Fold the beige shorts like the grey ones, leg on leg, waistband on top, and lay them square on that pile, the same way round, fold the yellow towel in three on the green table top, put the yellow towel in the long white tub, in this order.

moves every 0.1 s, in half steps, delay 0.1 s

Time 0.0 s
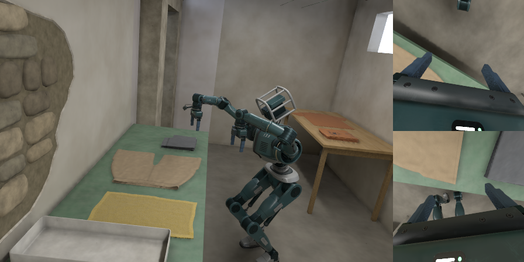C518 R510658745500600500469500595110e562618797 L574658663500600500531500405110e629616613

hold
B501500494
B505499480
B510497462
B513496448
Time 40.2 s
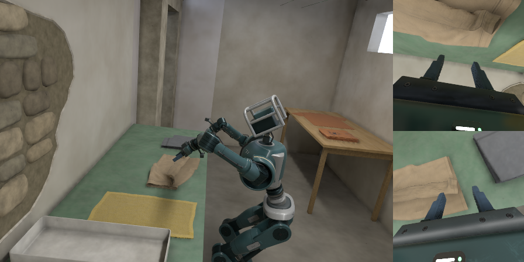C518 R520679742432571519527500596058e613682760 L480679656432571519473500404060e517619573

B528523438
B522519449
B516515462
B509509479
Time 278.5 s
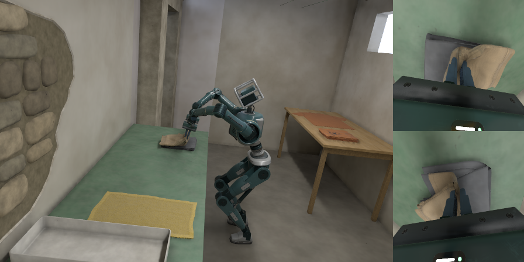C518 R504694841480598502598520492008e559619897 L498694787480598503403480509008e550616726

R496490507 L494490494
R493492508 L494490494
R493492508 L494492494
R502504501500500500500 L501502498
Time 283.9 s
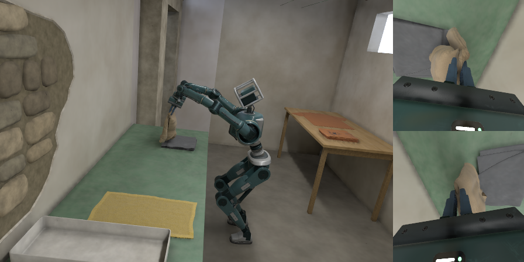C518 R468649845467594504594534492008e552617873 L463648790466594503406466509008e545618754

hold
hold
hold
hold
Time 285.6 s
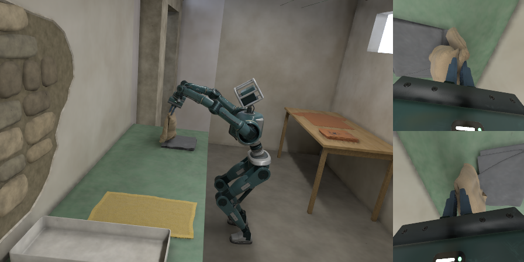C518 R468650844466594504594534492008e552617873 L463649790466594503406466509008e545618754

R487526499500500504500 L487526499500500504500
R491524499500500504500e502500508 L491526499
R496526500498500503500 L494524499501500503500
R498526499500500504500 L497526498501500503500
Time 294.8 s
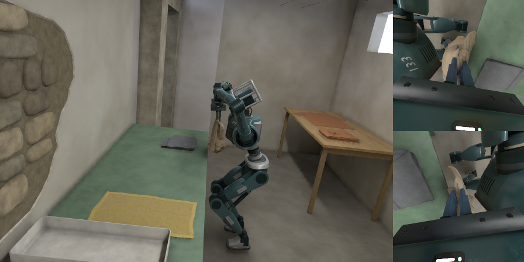C518 R558644809514599499599486491007e578600880 L554644755513599498401513509007e570598686

B512536501
B512537501
B513538500
B513538500
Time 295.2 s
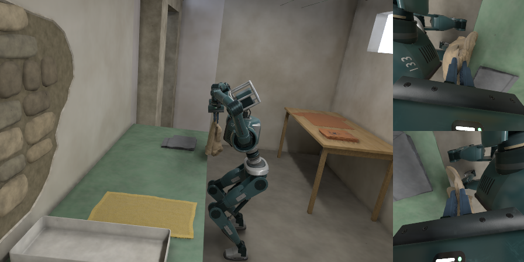C518 R552644793514599499599486491007e572600865 L548644740513599498401513509007e564598671

B513539500
B514540501
B514541501
B514541500
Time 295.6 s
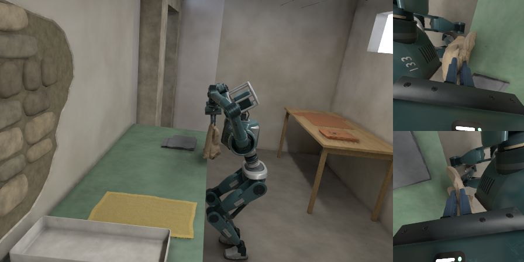C518 R546644777514599499599486491007e566600849 L541644723513599498401513509007e558598655

B514541500
B513540500
B513540500
B513539500
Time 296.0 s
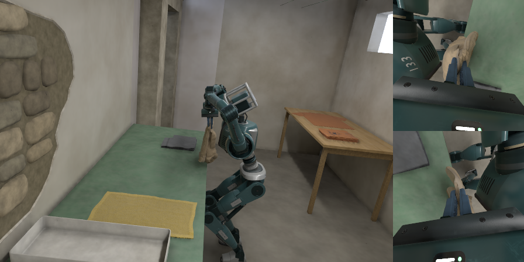C518 R539644759514599499599486491007e559600831 L534644706513599498401513509007e551598637

B513539501
B513538501
B513537500
B512535500
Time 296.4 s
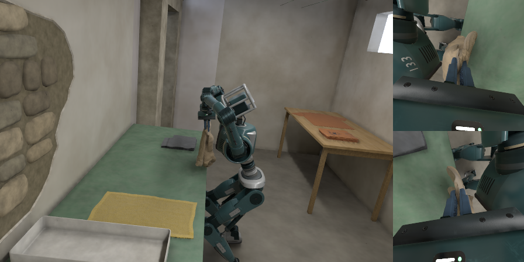C518 R533644743514599499599486491007e552600815 L528644689513599498401513509007e545598621

B512534500
B511533501
B511531501
B510529500
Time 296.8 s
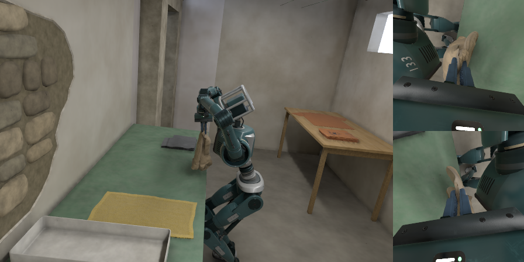C518 R527644728514599499599486492007e547600800 L522644675513599498401513509007e539598606

B509527500
B508526500
B508523500
B507521500
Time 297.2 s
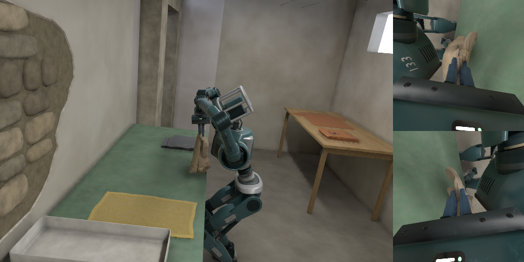C518 R523644717514599499599486492007e542600788 L518644663513599498401513509007e535598594

B506518500
B505516500
B505514500
B504511500
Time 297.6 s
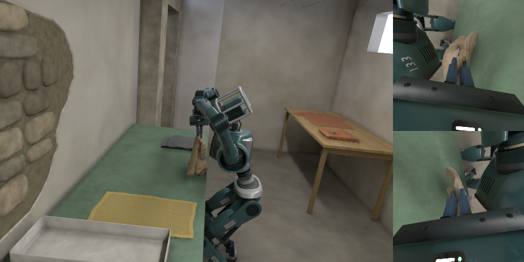C518 R520644710514599499599486492007e539600780 L515644656513599498401513509007e532598586

B503508500
B502506501
hold
hold
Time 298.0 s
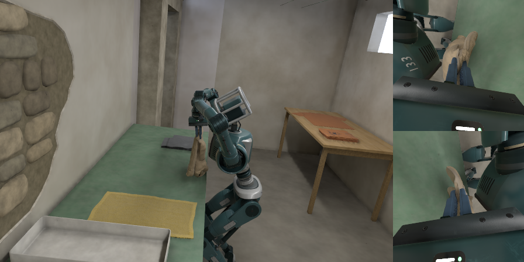C518 R518644706514599499599486492007e537600777 L514644653513599498401513508007e530598583

hold
hold
hold
hold
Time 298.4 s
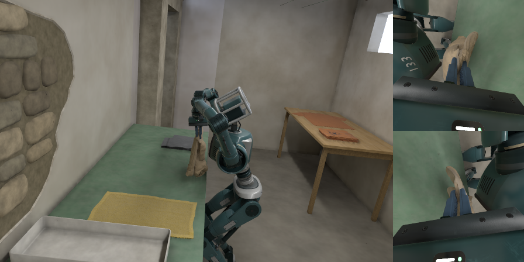C518 R518644706514599499599486492007e537600776 L514644653513599498401513508007e530598582

hold
hold
hold
hold
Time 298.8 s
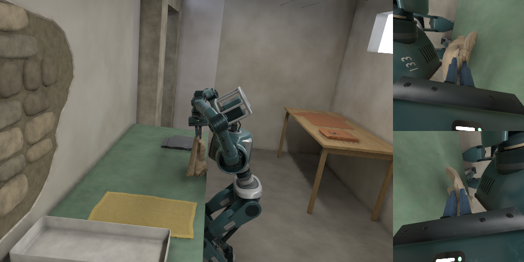C518 R518644706514599499599486492007e537600776 L514644653513599498401513508007e530598582

hold
hold
hold
hold
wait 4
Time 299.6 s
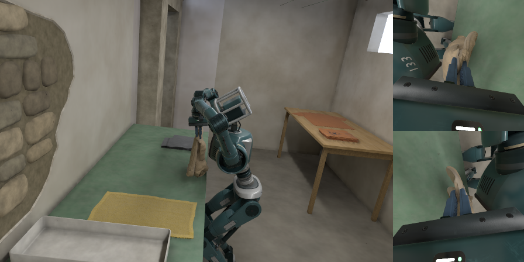C518 R518644706514599499599486492007e537600776 L514644653513599498401513508007e530598582

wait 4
B494500500
B481500500
B465501500
B453501500
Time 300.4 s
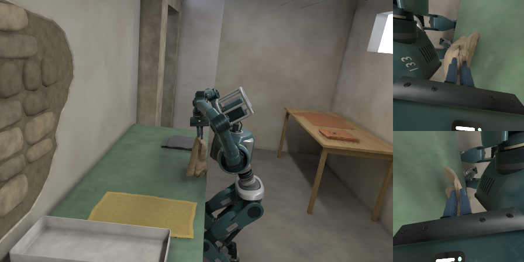C518 R523644706514599499599486492007e540600776 L518644652513599498401514508007e533598582

B447501500
B448500501
B455500501
B468500500
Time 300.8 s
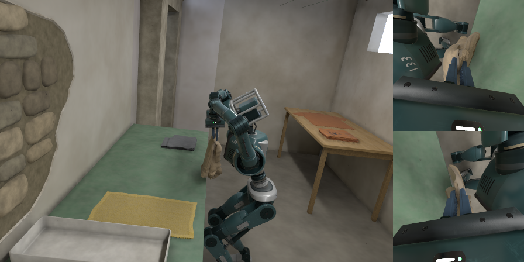C518 R545644705514599499599486492007e561600775 L541644651513599498401513508007e555598581

B485500500
hold
hold
hold
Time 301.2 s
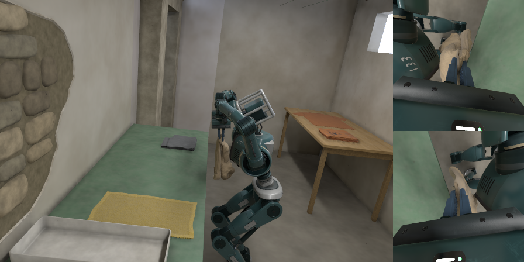C518 R551644704514599499599486492007e570600775 L547644651513599498401513508007e564597581

hold
hold
hold
hold
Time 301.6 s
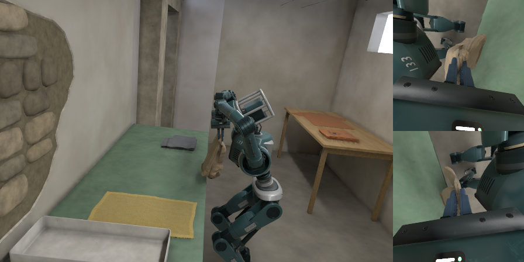C518 R551644705514599499599486492007e570600775 L547644651513599498401513508007e563598581

hold
hold
R504508500499500497500 L503506499499500497500
R507516500500500496500 L507514500500500496500
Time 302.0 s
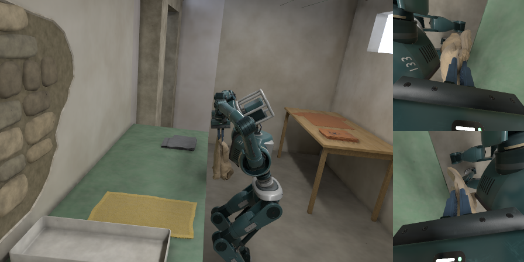C518 R551644704514599499599486492007e570600775 L547644651513599498401513508007e563598581

R509520501500500493500 L507520500500500493500
R510520499500500493500 L508522498501500491500
R507522500500502493500 L507522500501500491500
R507526500500502493500 L507524500501500491500
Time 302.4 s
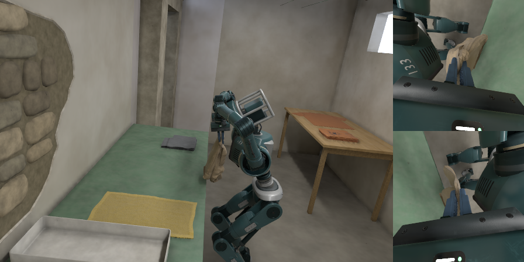C518 R553648704518598499598482492007e568602775 L548649651518598498402518508007e562599580

R507528500499500490500 L504526500500502488500
R504530500499500490500 L503528499500502488500
R500532500498500492500 L500532500501500491500
R500534500500500493500e490508501 L497536501500500493500
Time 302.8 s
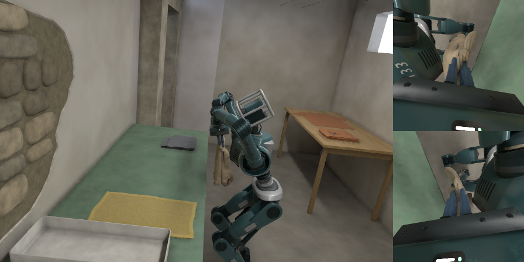C518 R554655704525597498596475491007e565604776 L549655651526597498404526509007e558601580

R496538500500500493500e488508500 L496538500499500495500
R493540500 L491538499499500495500
R489532503500500496500 L488528500500500496500
R487520502499500495500 L487516502500500496500
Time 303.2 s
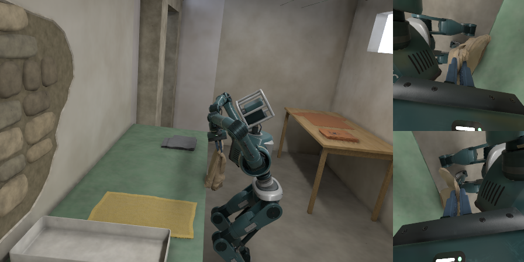C518 R553663704529596498595471492007e563606776 L548663651530595497405530509007e554603581

R483510501 L483508501
R478504501 L476504502
R473502502 L471500501
R466502503 L466500503
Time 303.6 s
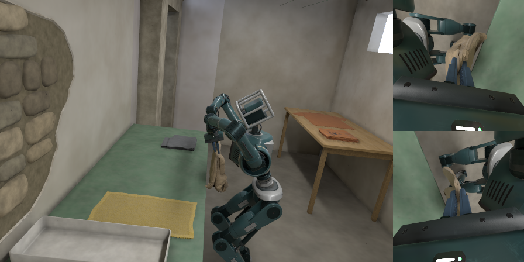C518 R549665705531595497595469492007e560608776 L544665651531595497405531509007e551604582

R460500504 L460500504
R456500504e487500490 L456500504
R454500503 L454500503
R454500503 L452500502
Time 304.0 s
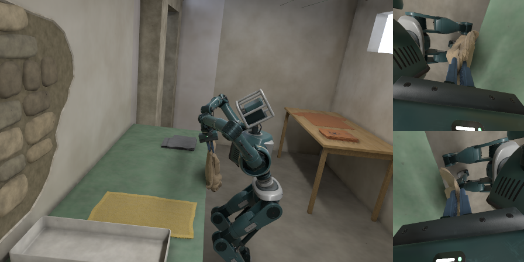C518 R540665706531595497595469492007e557609775 L535665652531595497405531509007e548606584

R453500504 L451500503
R453502504 L453500504
R454502503 L456500504
R457502502 L458500503
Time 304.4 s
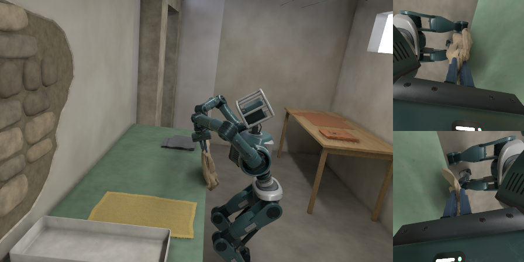C518 R530666706531595497595469492007e553611773 L525665653531595497405531509007e544607588

R461502502 L461502502
R465504504e489500487 L464504502
R467506504501500503500 L468508502501500503500
R468508502 L470508503
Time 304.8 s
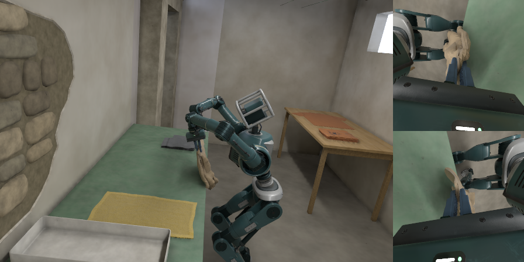C518 R522666707531595497595469492007e549612770 L517666654531595497405531509007e540609591

R471512501 L471510501
R473514502501500503500 L471512501501500503500
R473514502 L475514503
R476512502 L476512502
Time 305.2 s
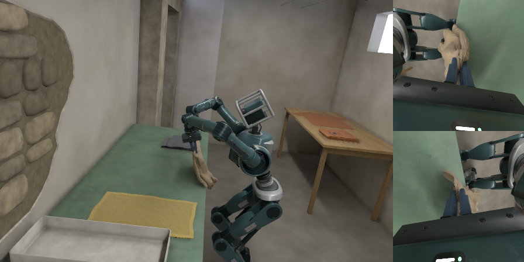C518 R516669708529596498595471492007e547613768 L511668654529596497405529509007e537611593

R477514503 L477514500
R478512501499500502500 L478512501499500502500
R481512500 L482510503
R485510502 L485508502
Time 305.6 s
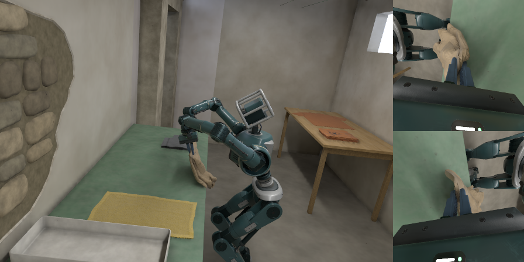C518 R511672708528596497596472492007e544615767 L506671655528596497404528509007e535613595

R490506501 L491506499502500501500
hold
hold
hold
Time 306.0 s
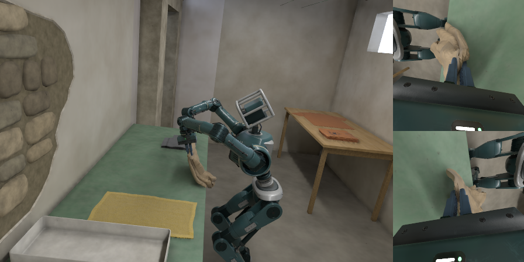C518 R509673708528596497596472492007e543616766 L504673655527596497404528509007e534614596

hold
hold
hold
hold
hold
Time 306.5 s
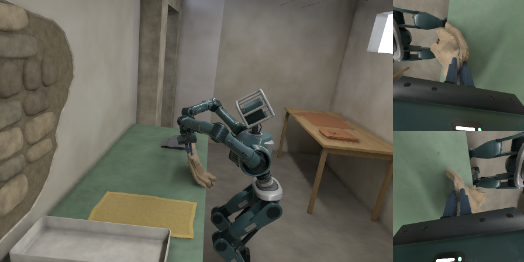C518 R509673708528596497596472492007e543616766 L504672655527596497404528509007e534614596

hold
R492504502 L490504501
R483510501502500501500 L483510501
R476516502 L476516502
R474518501 L473518502500498500500e491508515
